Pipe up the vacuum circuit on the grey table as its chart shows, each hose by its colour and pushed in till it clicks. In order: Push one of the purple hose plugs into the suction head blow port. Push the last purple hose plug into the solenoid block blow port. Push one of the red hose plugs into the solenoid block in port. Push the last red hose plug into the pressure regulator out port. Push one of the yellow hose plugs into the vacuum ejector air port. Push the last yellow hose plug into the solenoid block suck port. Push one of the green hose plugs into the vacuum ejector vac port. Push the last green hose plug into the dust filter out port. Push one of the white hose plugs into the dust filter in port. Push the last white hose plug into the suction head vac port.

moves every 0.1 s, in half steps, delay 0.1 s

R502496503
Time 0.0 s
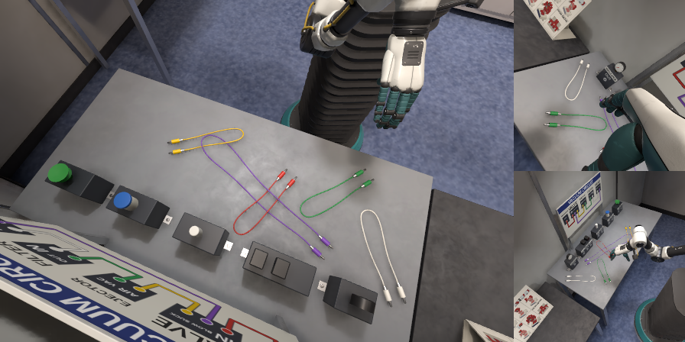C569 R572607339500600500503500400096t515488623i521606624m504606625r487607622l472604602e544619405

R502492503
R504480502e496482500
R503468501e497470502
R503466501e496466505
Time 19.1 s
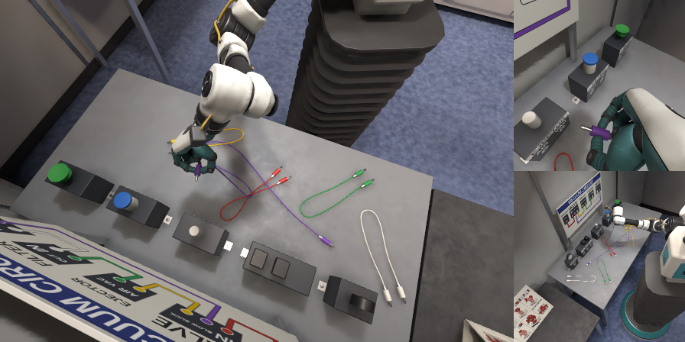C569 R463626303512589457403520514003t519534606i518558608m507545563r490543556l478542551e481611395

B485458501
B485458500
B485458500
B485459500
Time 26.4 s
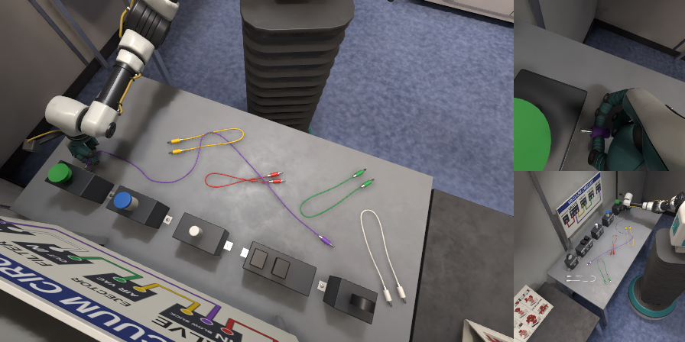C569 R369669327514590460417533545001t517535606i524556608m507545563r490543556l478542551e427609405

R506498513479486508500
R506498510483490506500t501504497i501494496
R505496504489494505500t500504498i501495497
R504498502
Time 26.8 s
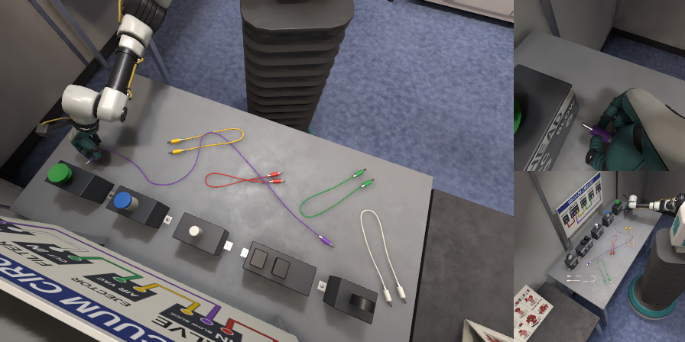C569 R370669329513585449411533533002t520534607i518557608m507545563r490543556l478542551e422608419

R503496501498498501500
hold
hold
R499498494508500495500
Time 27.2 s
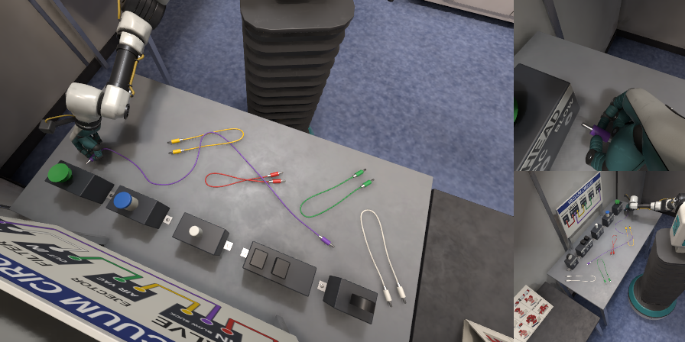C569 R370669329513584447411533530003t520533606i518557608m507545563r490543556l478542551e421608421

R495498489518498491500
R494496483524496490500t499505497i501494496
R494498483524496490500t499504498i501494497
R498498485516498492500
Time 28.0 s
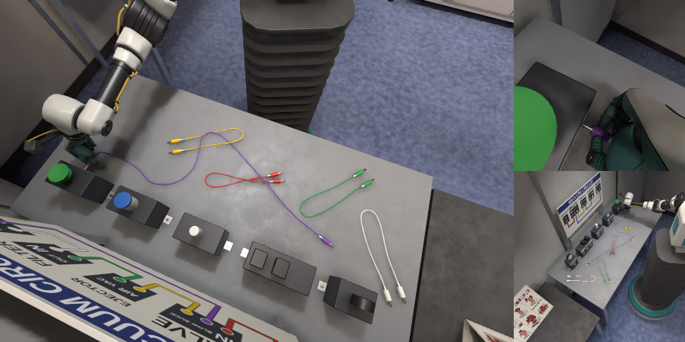C569 R369670325521590462413535534003t519533606i518557608m507545563r490543556l478542551e426608403

R501490497
R502490499
R502492499
R502494496
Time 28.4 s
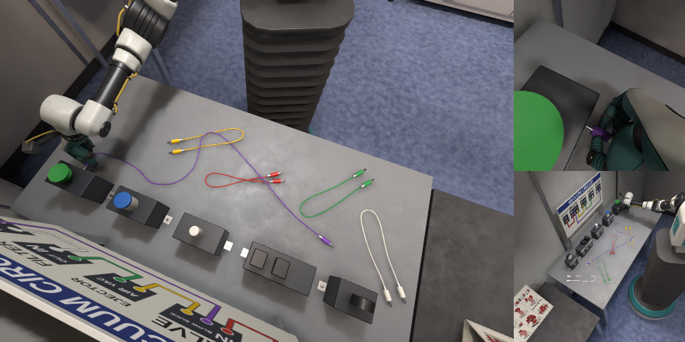C569 R368669324521590462413535534003t519534606i518557608m507545563r490543556l478542551e427607402

R501496494
Rt500505497
R502496496t501506497i502492496
Rt501507496i502491495
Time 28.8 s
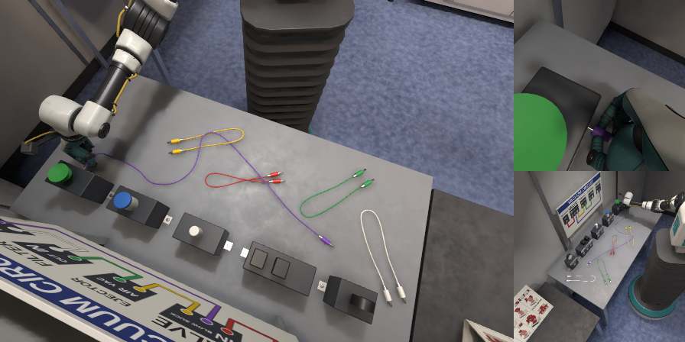C569 R368669324521590462413535534003t518534606i518557608m507545563r490543556l478542551e427607401

Rt501509496i502490494
Rt501510495i502489493
R503494501t501511495i502488493
R506494506t501512494i502486492
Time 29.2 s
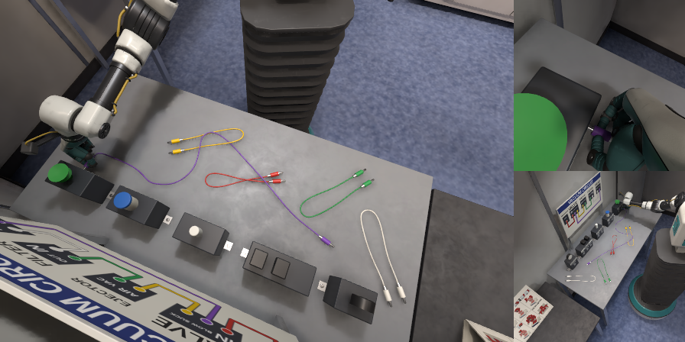C569 R368669324521590462413535534002t518534606i519557608m507545563r490543556l478542551e427607401

R508494514497500502500
R511494521493500504500
R511496526488500507500
R510498524482502509500t501508496i502490495
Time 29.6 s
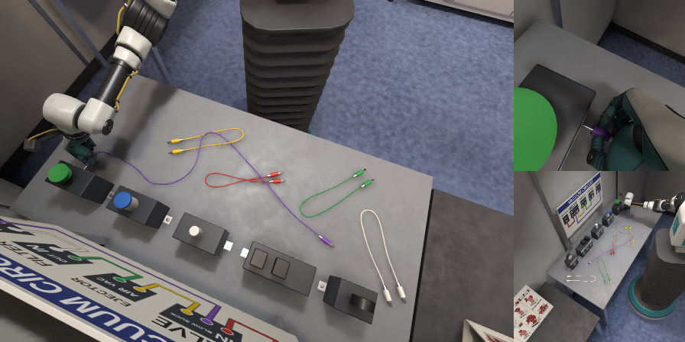C569 R369669325520589460412534534002t518534606i519557607m507545563r490543556l478542551e425608406

R510500520479502508500t501505498i501494497
R507498515480502505500
R507498507486502504500
Rt500505498
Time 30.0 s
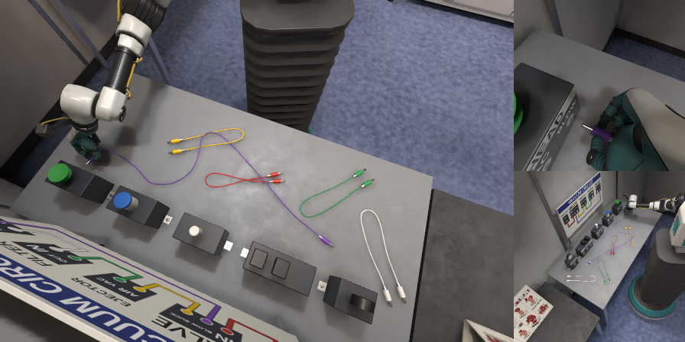C569 R370669329515585449411534531002t519534606i519557608m507545563r490543556l478542551e421608419

hold
R503496501
hold
hold
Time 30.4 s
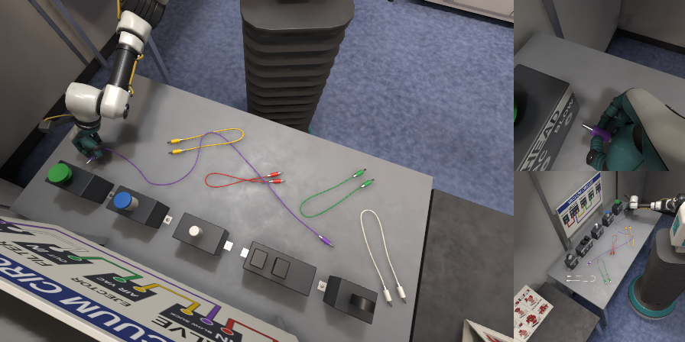C569 R370669329514583447411534530002t519534606i518557608m507545563r490543556l478542551e421608421

R499494494510498496500
R494490487519498493500
R495488480524498490500t500506497i501492496
R496488482524498490500i501493497
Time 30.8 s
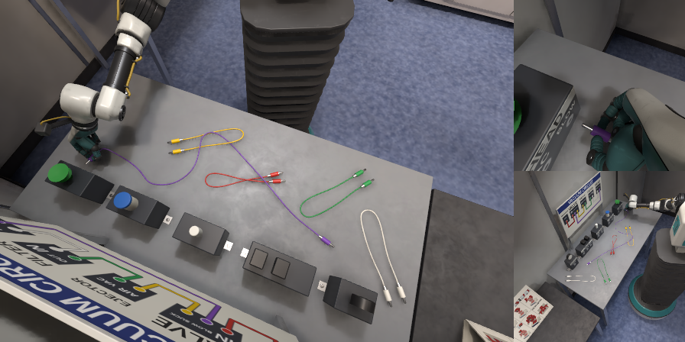C569 R370668328516586451411534531003t519534606i518557608m507545563r490543556l478542551e422608417

R499492484517498494500
R500494488t500505498
R499496491
R499494494500500500500
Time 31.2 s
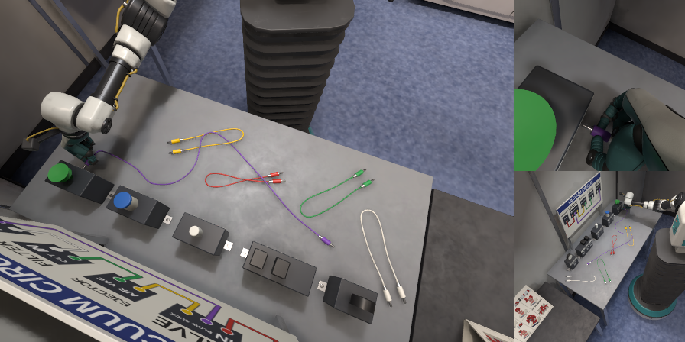C569 R369668325521590462413534534002t519534606i518557608m507545563r490543556l478542551e426607405

R498496497
R500498496
R501502497t501506497i502492496
Ri501493496
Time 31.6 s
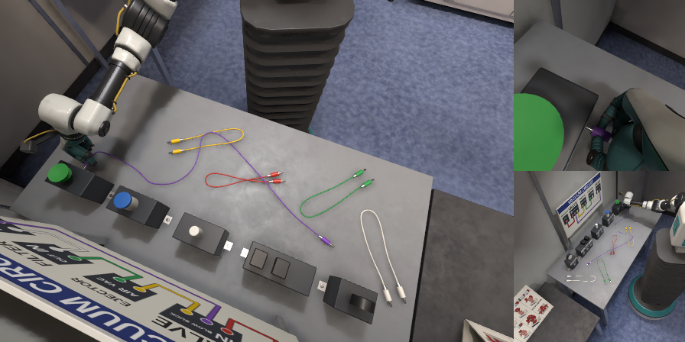C569 R368668324521590462413535534003t518533607i518557608m507545563r490543556l478542551e427607402

R501498497
R501494494t500506497i501492495
R501494494t501507497i502491495
Rt501509496i502490494
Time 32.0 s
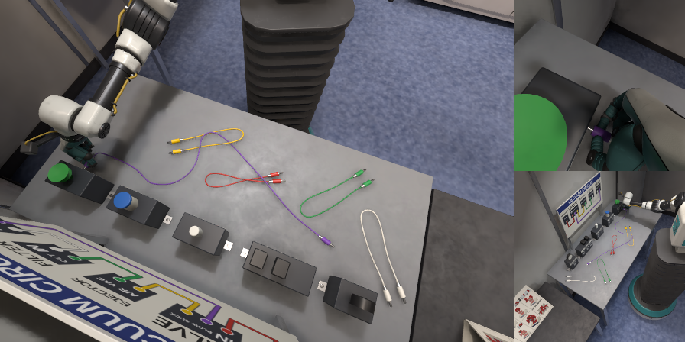C569 R368669324521590462413535534002t518534606i518557608m507545563r490543556l478542551e427607401

Rt501510495i502489493
Rt502511495i503488493
Rt502513494i503487492
R502494496t503519489i505481487m500500501r500500501
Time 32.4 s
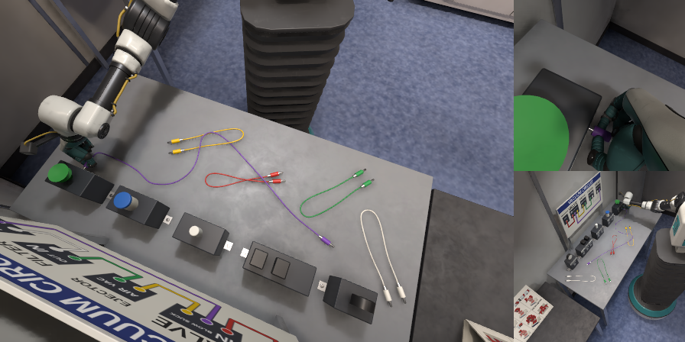C569 R368668324521590462413535535002t518534606i518557608m507545563r490543556l478542551e427607400

R503494493t504524485i506477483
R503494489t504524484i506477482
R502494485i506476482m500500499r500500499
R500492481
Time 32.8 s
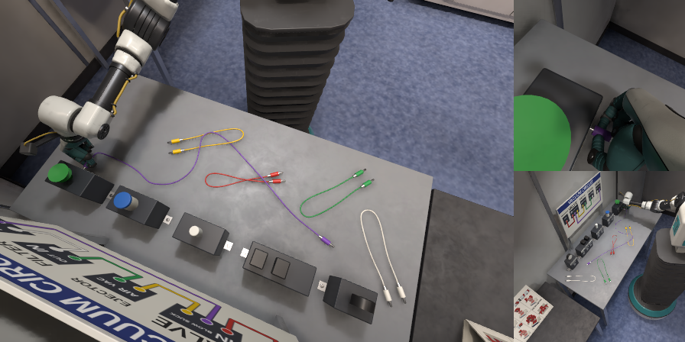C569 R368669323521590462413535535001t518535605i519557608m507545564r490543557l478542551e428607399

R501492483t503523486
R502490480
R501490476
R501490471
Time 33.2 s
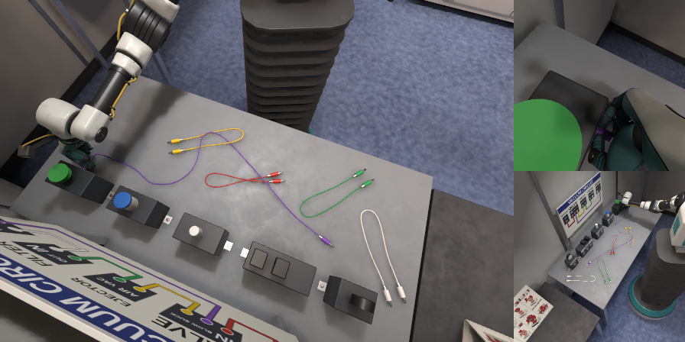C569 R367668322521590462413535535000t517536605i518557608m507545562r490543556l478542551e429606396

R502488468t504523485
R501488468
R505490474
R504490483
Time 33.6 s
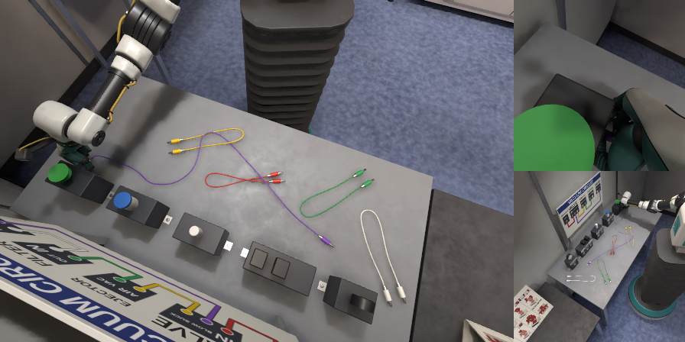C569 R367668320521590463413535536000t515536604i518558608m507545562r490543556l478542551e431604392

R500494496
R499496506
R501496509
R504496510
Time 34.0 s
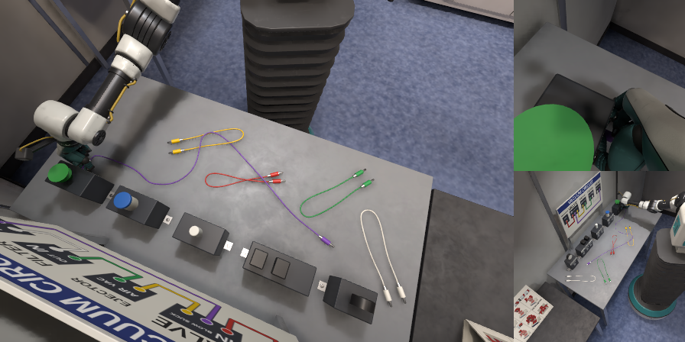C569 R367668320520590462413535535000t515536605i518557608m507545562r490543556l478542551e430605393

hold
hold
hold
R503496501t502513493i503486492
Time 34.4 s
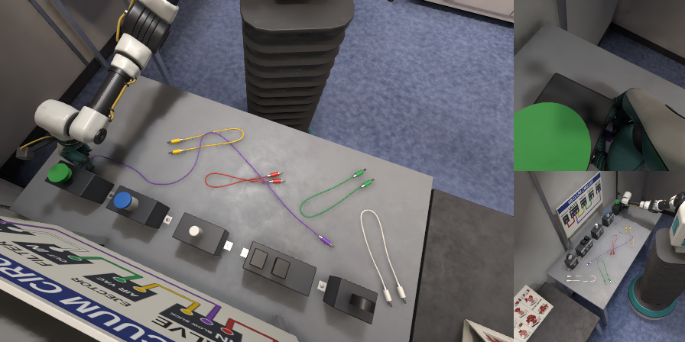C569 R367668320521590462413534534000t516536605i518557608m507545562r490543556l478542551e429606396

R503496498t499500500i500499500
R503496498t500498500i500502500
R502496499t501496500i500503499
Rt501493500i499507498m500499503r500499502l500499501
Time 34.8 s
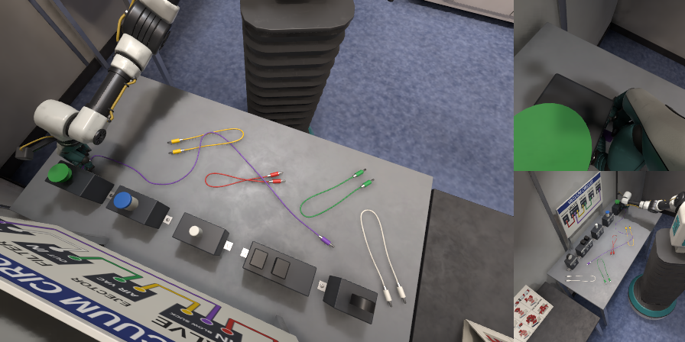C569 R367668320520590462413534535002t516535605i518559609m507545562r490543556l478542551e429605395

R502492503t501492501i499507499m500499507r500497503l501497503
R502480511t501496501i500504500m500499509r500499505l501498505
R504466521t501500501r500499503
R516452530498496501500i500499500m500500505r500500502l500500502
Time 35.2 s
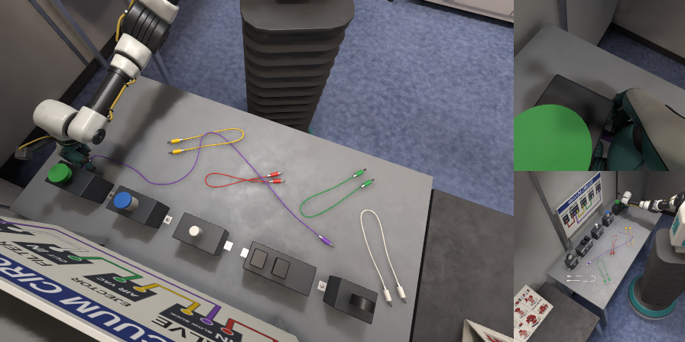C569 R367667320521590462413535534013t517527606i517566608m507544569r490541559l478539554e429606396

R540444534499490503500t500502500r500501503l500500502
R576456516501474506500r500501504
R607476494501456509500
R623492478500446507500r500500502l501500502
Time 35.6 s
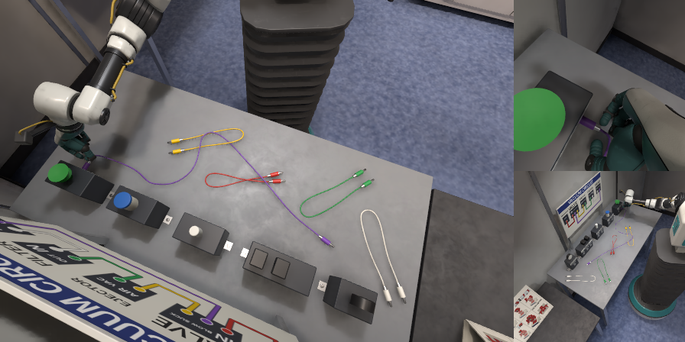C569 R373659325521591463410532528011t517529606i517565608m507544574r490542563l478539557e422606411

R627496473498444504500r500499501
R627496473497444502500
R625496474496444500500r500499501l500500501
R626498476496446500500r500499501
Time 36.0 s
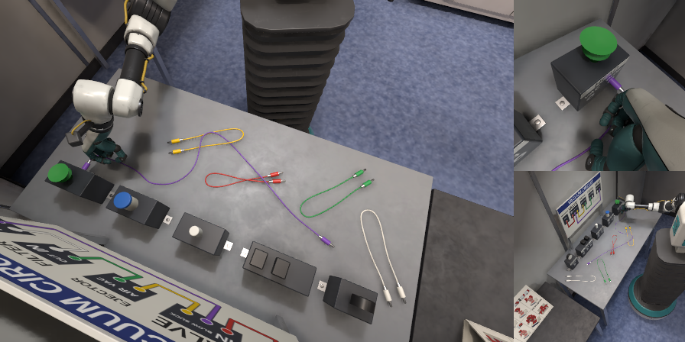C569 R398658321529591472404528494010t517529606i517565608m507544574r490541565l479539559e425611417

R625498474496446500500
R628500475494448509500
R625502474487448517500
R614506479482456523500
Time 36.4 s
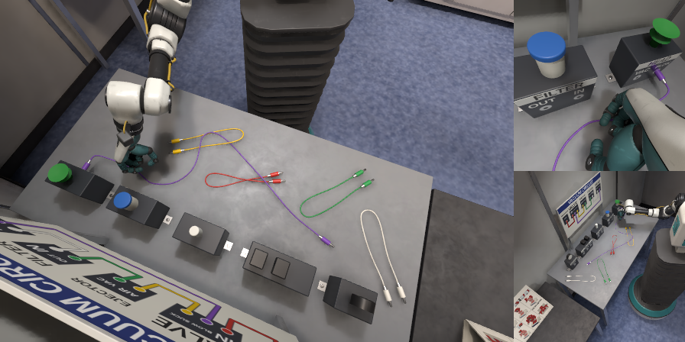C569 R422658317536591481412525459010t517529606i517565608m507544574r490540566l479539559e436620417

R598510484479462527500
R574510487482472523500
R551508492484480517500
R526504496491488508500
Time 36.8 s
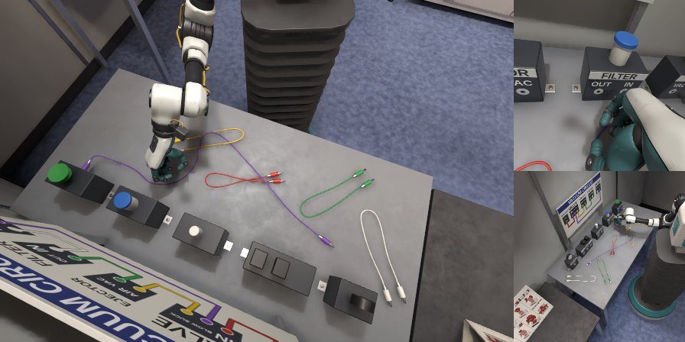C569 R441660314526594478424505435010t517529606i517565608m507544574r490540566l479539559e454630420

hold
hold
R503498501
hold
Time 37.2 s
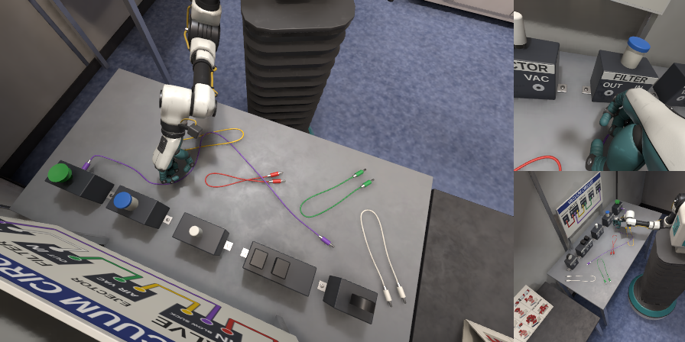C569 R444661313524594475428500431010t517529606i517565608m507544574r490540566l479539559e458631421

B501502500
B503507500
B506516500
B509525499
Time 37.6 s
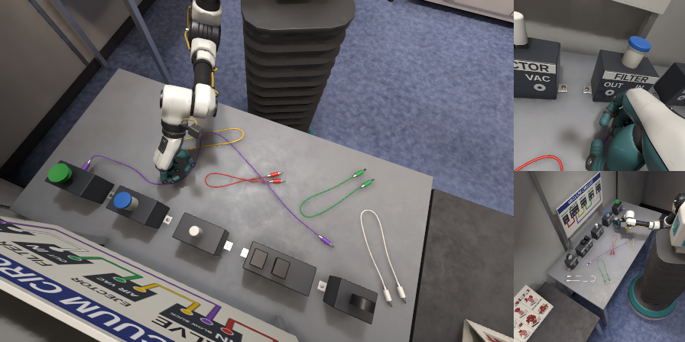C569 R445661313524594475428500431010t517529606i517565608m507544574r490540566l479539559e459631421

B513534499
B516541499
B519548499
R501498497 B521554499
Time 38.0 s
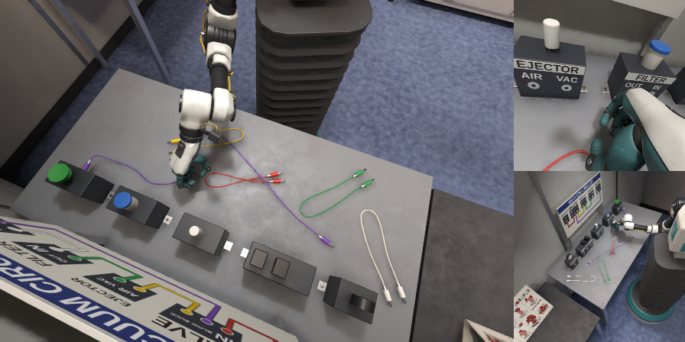C569 R459661309524594475427500431010t517529606i517565608m507544574r490540566l479539559e473632417

B523559499
B523562499
R500498500 B525566499
B525566499
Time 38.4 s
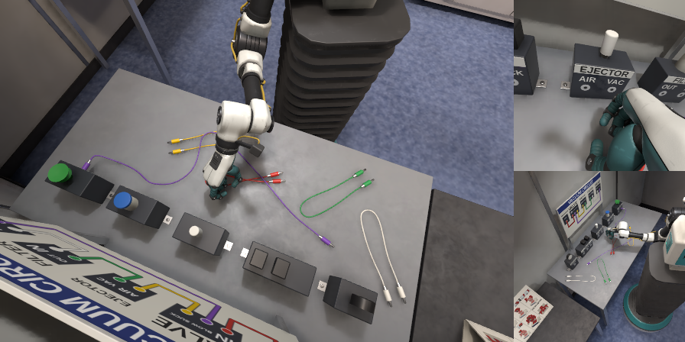C569 R483661300524594475427500432010t517529606i517565608m507544574r490540566l479539559e498631409

B526566499
B525564499
B524561499
B521557499
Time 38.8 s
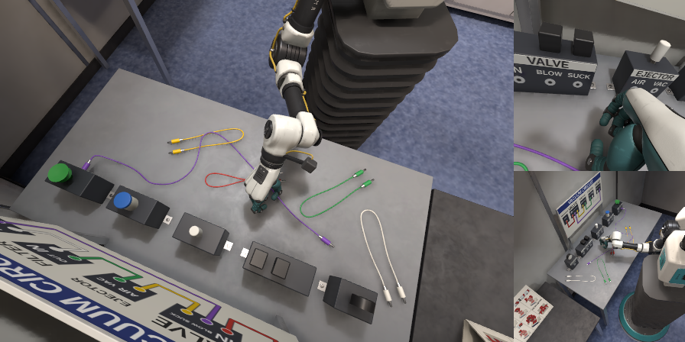C569 R511661291523594475427500432010t517529606i517565608m507544574r490540566l479539559e526631399

B520553499
B518546499
B515538500
B511531500
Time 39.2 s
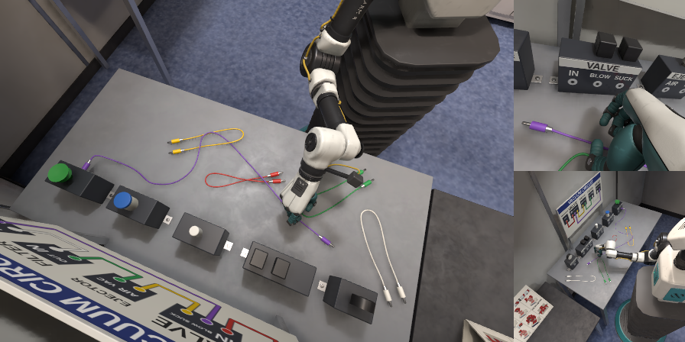C569 R534661283523594475427500432010t517529606i517565608m507544574r490540566l479539559e548631392

B508522500
B505513499
hold
hold
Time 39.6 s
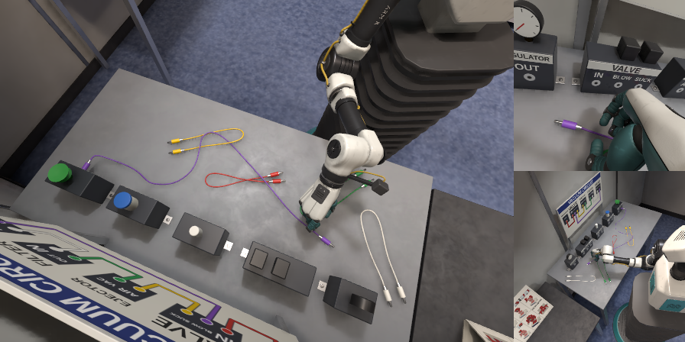C569 R544661280523594475427500432010t517529606i517565608m507544574r490540566l479539559e558631388

hold
hold
hold
hold
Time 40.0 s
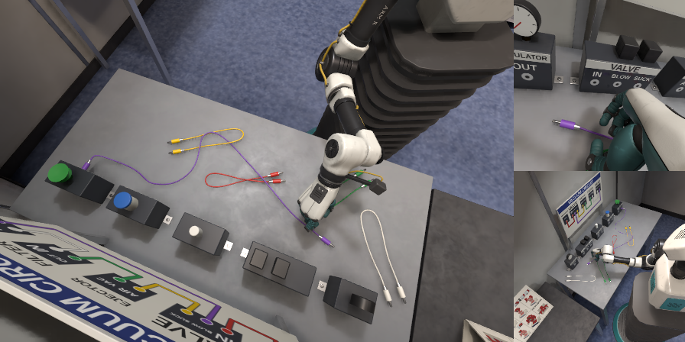C569 R543661280524594475427500432010t517529606i517565608m507544574r490540566l479539559e559631388

hold
hold
hold
R501504483502500499500
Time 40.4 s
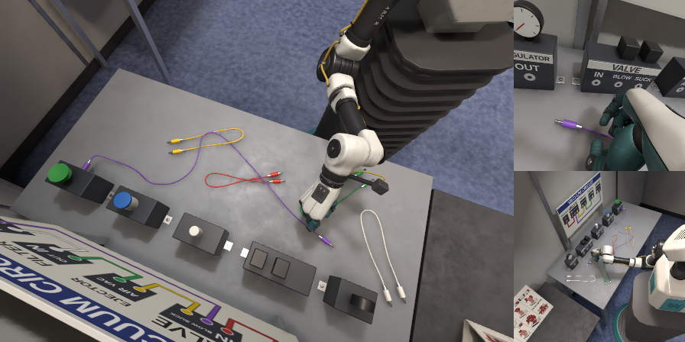C569 R544661280523594475427500432010t517529606i517565608m507544574r490540566l479539559e559631388

R502512466502500496500
R501514457502502499500
R500514462499502503500
R502506477
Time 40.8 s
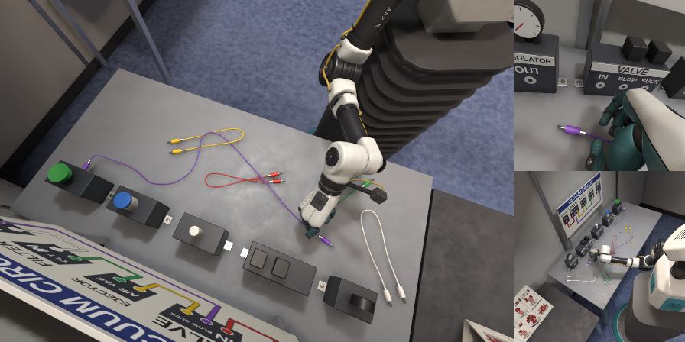C569 R544663275525594476426502432010t517529606i517565608m507544574r490540566l479539559e561631383

R503500493497500502500
R501496502
hold
hold
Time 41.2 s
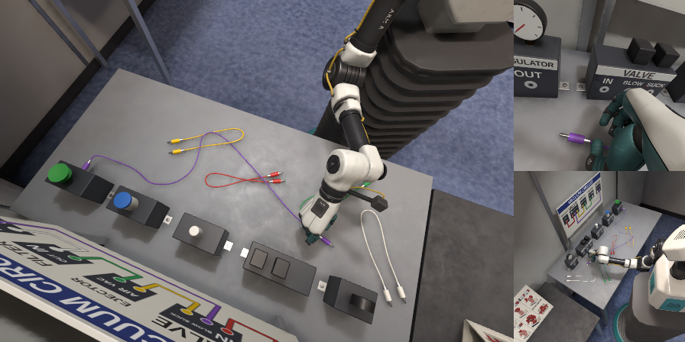C569 R544665272523594475426500433010t517529606i517565608m507544574r490540566l479539559e562631381

R509506492500492500500t500498500i500502500
R516516485500482500500
R524528478500474500500t500498500
R524538478501474502500
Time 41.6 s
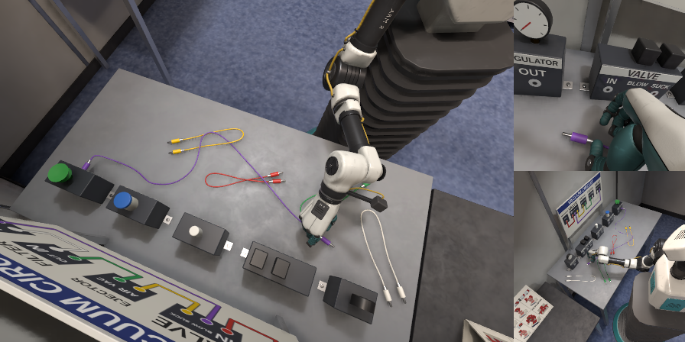C569 R545666271525594476430500429012t517528606i517567608m507544574r490540566l479539559e563631380

R518540484500482500500
R510536494500490500500
R504528500
R503518501
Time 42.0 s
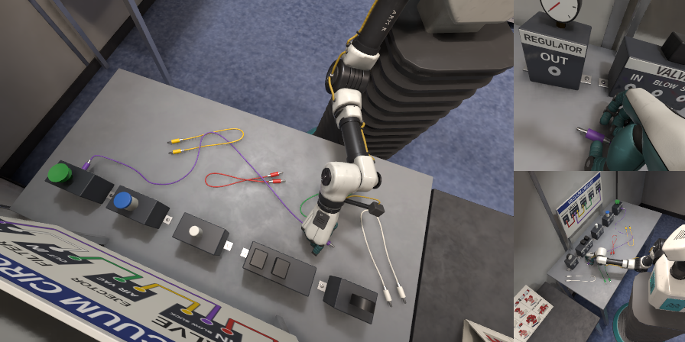C569 R548674268527594480440500420013t517527606i517567608m507544574r490540566l479539559e564631377

R503508501
R501502502
hold
hold
Rt500505500i500495500
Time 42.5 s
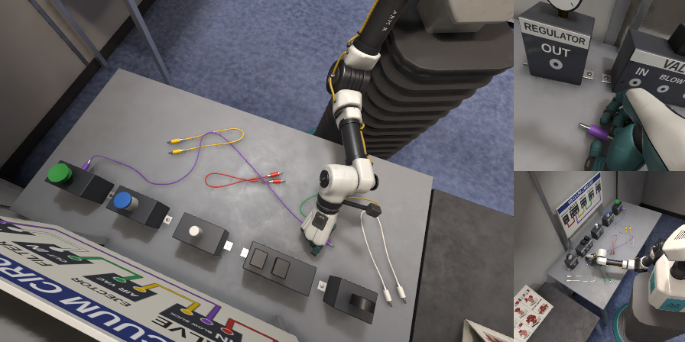C569 R548677268528594480440500420013t517527606i517567608m507544574r490540566l479539559e565631377

hold
hold
Ri501495500
hold
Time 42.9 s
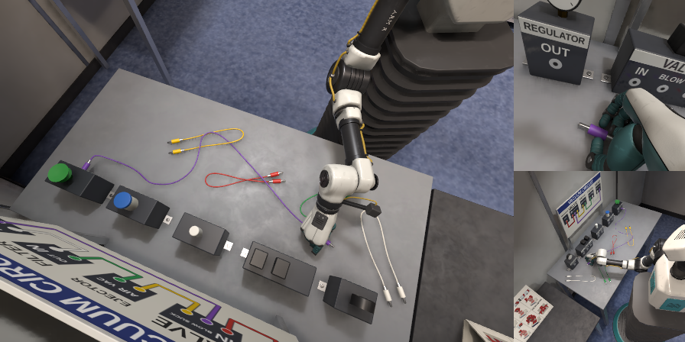C569 R548677268527594480440500420006t518532606i518563608m507544574r490540566l479539559e565631377

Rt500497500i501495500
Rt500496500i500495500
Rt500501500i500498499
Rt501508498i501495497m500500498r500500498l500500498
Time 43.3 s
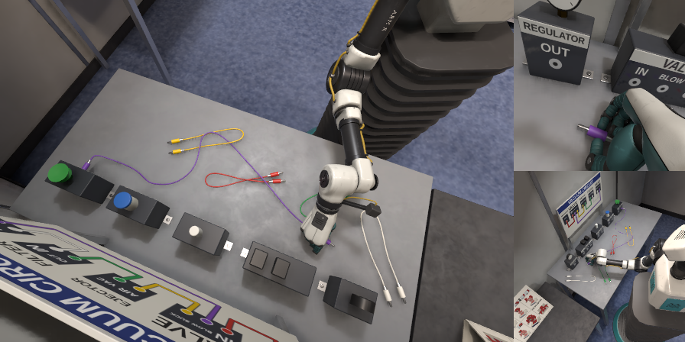C569 R548677268527594480440500420006t518529606i519557608m507544574r490540566l479539559e565631377

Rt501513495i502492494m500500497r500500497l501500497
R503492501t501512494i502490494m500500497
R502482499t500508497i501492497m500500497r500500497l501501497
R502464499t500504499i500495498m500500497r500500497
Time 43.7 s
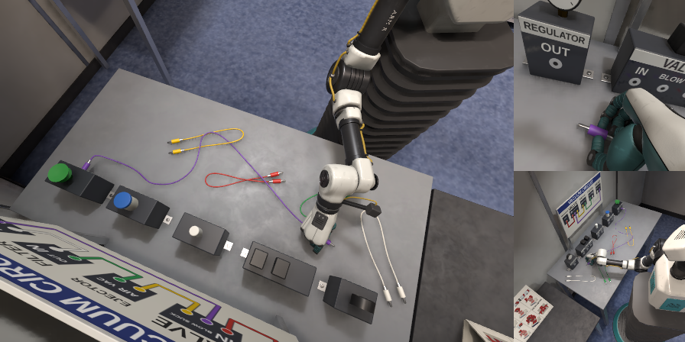C569 R548676268527594480440500420001t518534605i519557606m507544571r490540563l479539557e565631377

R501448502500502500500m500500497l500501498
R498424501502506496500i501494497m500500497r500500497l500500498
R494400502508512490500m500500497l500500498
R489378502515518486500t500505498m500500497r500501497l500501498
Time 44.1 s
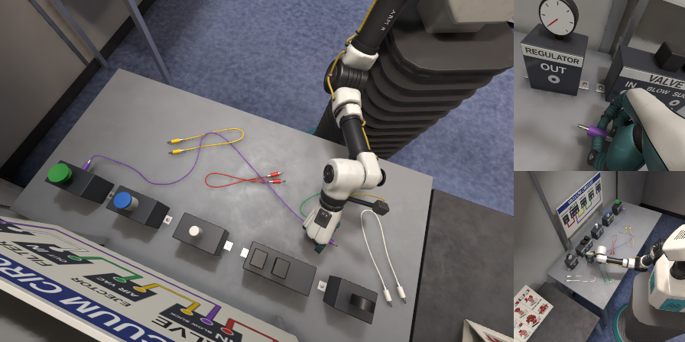C569 R548666268528594480438502422002t518534606i518557607m507544567r490540560l479540554e563630377

R485368503517522482500t501506497i502492496m500500497l500501498
R482366505518526479500t501508496i502491495m500501498r500501498
R480366506516530478500t501509495i502490494m500501498r500501498l500501499
R474388507513540480500t501510494i502489493
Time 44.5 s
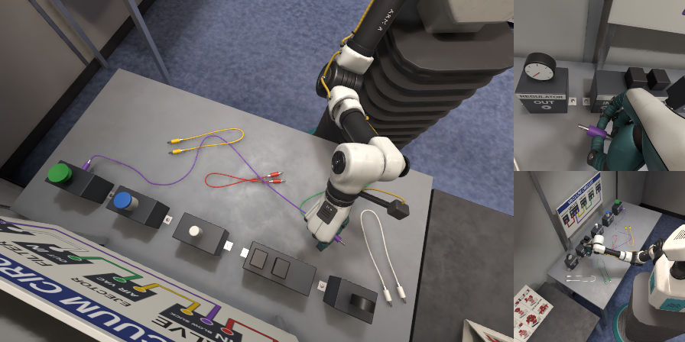C569 R545641268537592484428518433002t518534606i519557608m507544564r490541557l478541552e556625368

R465422508507552481500t501511494i502488493r500501499
R458460508502562485500r499502499
R453484509497568492500t502513493i498487492
R453498509495568496500
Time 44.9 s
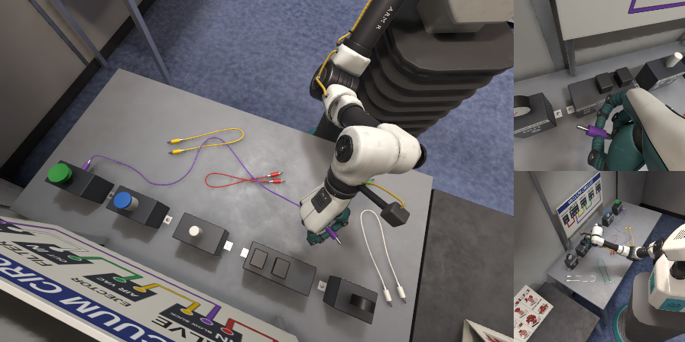C569 R538628269540588474412529464001t517534606i522557608m507545563r490543556l478542551e549619362

R454506506493568500500
R457532504494564502500i503487493
R466574503496552500500t501511495i502488494
R473610503496542498500t502513494i503487493
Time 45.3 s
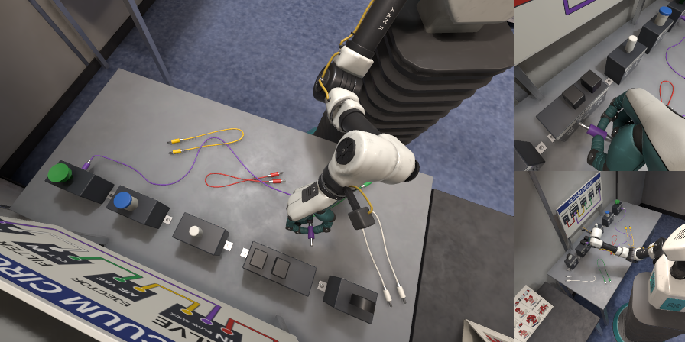C569 R528632269525586455404529503001t518534606i518557608m507545563r489543556l478542551e552620361

R478626502496532498500t501513493
R482622502496526498500i501487491
R486612504496522498500
R491590504496518498500
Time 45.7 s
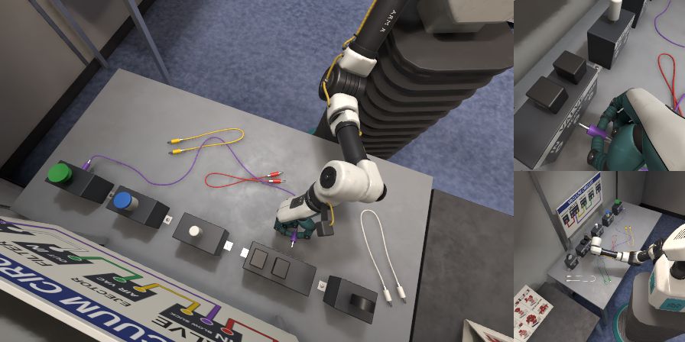C569 R523656269516585449408532523001t518534606i519557608m507545563r489543556l478542551e557624365

R492566503496512498500
R497538502499508498500
R499516503t502511494i500488493
Rt501507496i499492495
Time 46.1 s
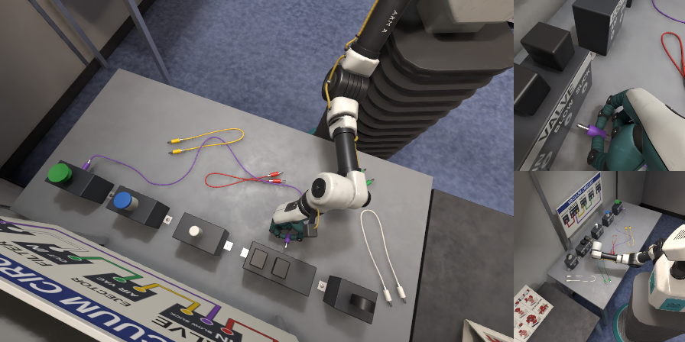C569 R521669269514584447411534530001t518534606i521557608m507545563r489543556l478542551e559625365

Rt501505497i500493496
R503496501i501494496
hold
Ri501493496
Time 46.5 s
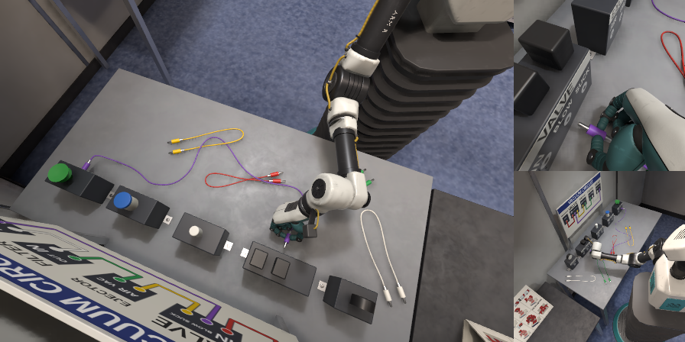C569 R521669269513584447411533530002t519534606i519557608m507545563r489543556l478542551e560625365

R499494498505498497500
R496492493511494495500
R494490490516492495500
R496492491515492493500
